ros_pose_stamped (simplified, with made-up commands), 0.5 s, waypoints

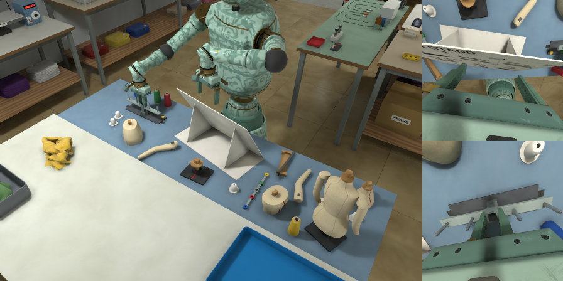R 554 -229 74, 0 0 -100, 28 -96 0, 25. L 426 194 289, 0 0 -100, 0 -100 0, 110. Base. Camera 1212 1195 1135, -47 -59 -66, -78 63 0
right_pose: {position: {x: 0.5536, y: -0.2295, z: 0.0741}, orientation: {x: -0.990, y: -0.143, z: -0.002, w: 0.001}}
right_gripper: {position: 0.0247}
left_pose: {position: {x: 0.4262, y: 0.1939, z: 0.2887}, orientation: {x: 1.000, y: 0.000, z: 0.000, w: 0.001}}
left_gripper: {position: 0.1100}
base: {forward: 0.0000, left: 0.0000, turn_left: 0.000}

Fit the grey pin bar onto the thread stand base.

right_pose: {position: {x: 0.5536, y: -0.2295, z: 0.0561}, orientation: {x: -0.990, y: -0.140, z: 0.001, w: -0.002}}
right_gripper: {position: 0.0000}
left_pose: {position: {x: 0.4257, y: 0.1939, z: 0.2890}, orientation: {x: 1.000, y: 0.000, z: 0.001, w: 0.001}}
base: {forward: -0.0001, left: -0.0002, turn_left: 0.000}
